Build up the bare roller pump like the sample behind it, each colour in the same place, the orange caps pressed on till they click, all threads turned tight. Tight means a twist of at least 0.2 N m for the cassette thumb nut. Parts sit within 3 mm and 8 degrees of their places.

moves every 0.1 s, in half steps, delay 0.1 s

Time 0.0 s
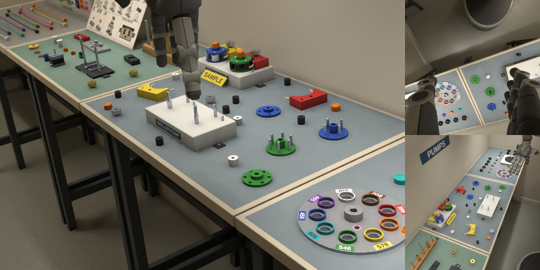C525 R483583493500600500482500598152t500408676i530590678m500590678r470590678e385509504

hold
Ri500503499r500503499
Ri500513494r500513494
Ri500520490r500520490
Ri500528483r500528483
Ri500522485r500522485
Ri500512491r500512491
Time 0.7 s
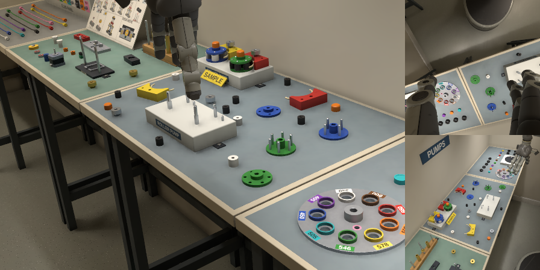C525 R483583493500600500482500598152t500407676i530615665m500590678r470615665e385509504

Ri500506494r500506494
hold
Rt500501500m500499500
R497502498500502500500t500509500m500491500
R489504494500506500500t500512500m500488500
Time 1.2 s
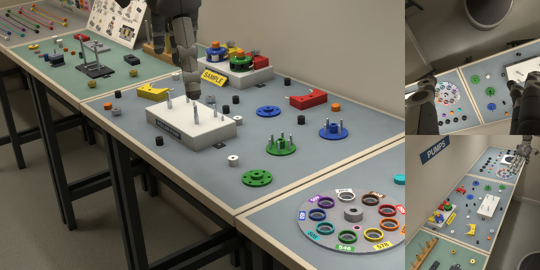C525 R483583493500600500482500598152t500408676i530619662m500589678r470619662e385509504

R474516484500516500500t500511500m500489500
R457536471500528500500t500509499m500490499
R443552462500536500500t500507499m500489499
R439562461500538500500t500507500m500489500
R454552471500528500500t500507500m500488500
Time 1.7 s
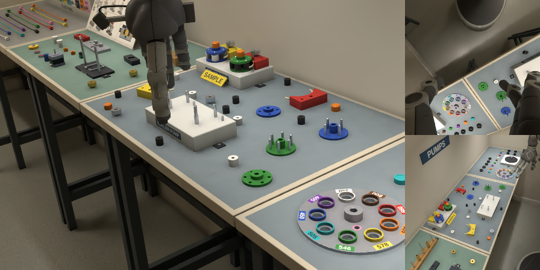C525 R473593486500600500505500600123t500424676i530619662m500570678r470619662e378506504

R473532483500516500500t500507500m500488500
R488514493500508500500t500508500m500488500
Rt500508500m500488500
R501500498t500509500m500488500
Rt500509500m500488500
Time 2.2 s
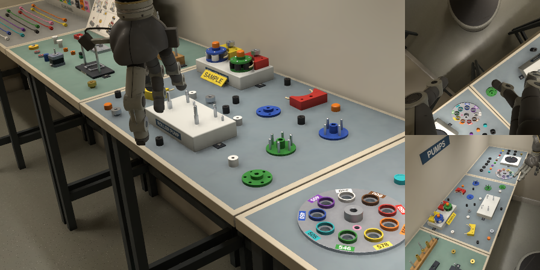C525 R467599483500600500517500599095t500434676i530619662m500552678r470619662e374504503

R500500500t500509500m500488500
Rt500510500m500488500
R500500500t500510500m500495500
Rt500510500m500495500e503494500
Rt500511500m500496500
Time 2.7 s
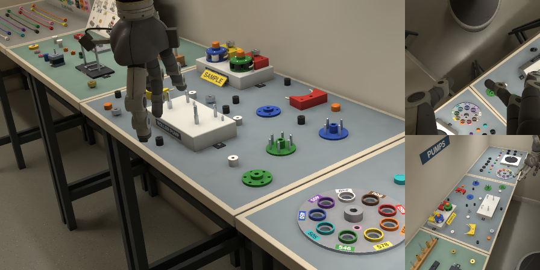C525 R468599483500600500517500599066t500448676i530619662m500537678r470619662e374504503

Rt500512500e504486501
Rt500512500e506482499
Rt500502499m500496499e507478498
Rt500508498i500503497m500486497r500503497e508478499
R500502500t500505499i500506495m500500501r500506495e508476499
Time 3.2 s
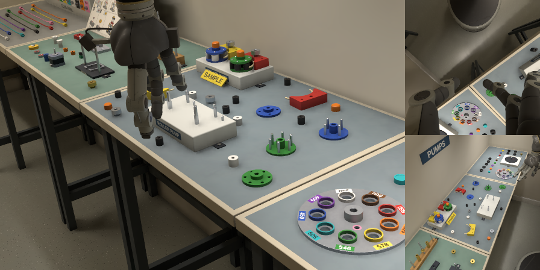C525 R468599483500600500517500599050t500459676i530619662m500532678r470619662e375500503

Rt500509499i500504496m500492498r500504496e510474500
Rt500502500i500505496m500507501r500505496e511470499
Rt500500501i500503497r500503497e511468499
Re514468498
Re514466498
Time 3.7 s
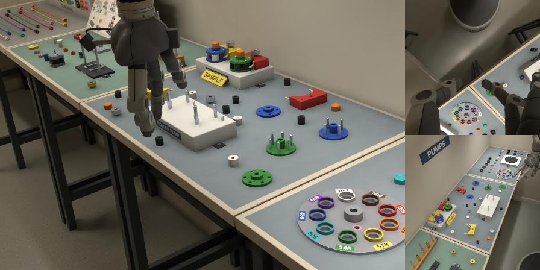C525 R468599483500600500517500599043t500465676i530624658m500531678r470624658e378492503

Re515466497
Re515466497
Re517466498
Re517466498
Re517468498
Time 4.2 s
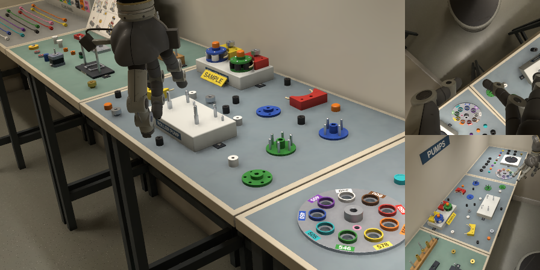C525 R468599483500600500517500599046t500464676i530624657m500533678r470624657e383483502

Re517470498
Re517470498
Re518470497
Re518470497
Re520472498
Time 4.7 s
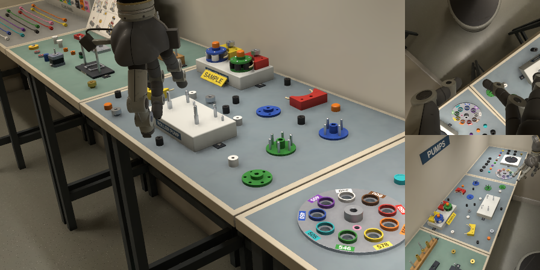C525 R468599483500600500517500599046t500464676i530624657m500533678r470624657e388475502

Re520472498
Re520472498
Re519472495
Re521472496
Re521472496
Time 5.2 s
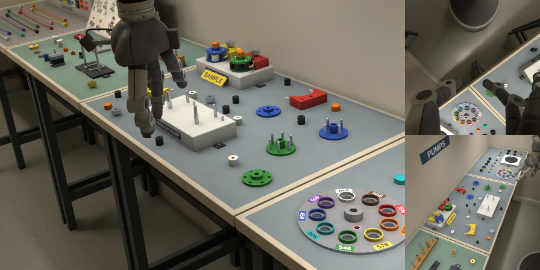C525 R468599483500600500517500599046t500464676i530624657m500533678r470624657e394467501

R499498502e518476497
Re514482498
Re511486499
Re510488498
hold
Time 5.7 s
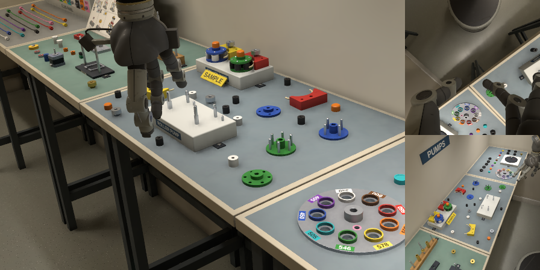C525 R467599483500600500517500599046t500464676i530624657m500533678r470624657e399461500

Re507492498
hold
R501498498
hold
hold
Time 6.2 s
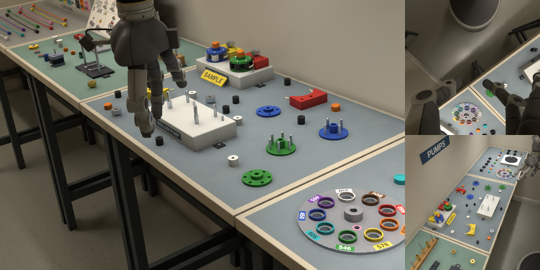C525 R468599483500600500517500599046t500464676i530624657m500533678r470624657e400460500

hold
hold
B502500497
B508500486
B516500470
R502502497 B524499454
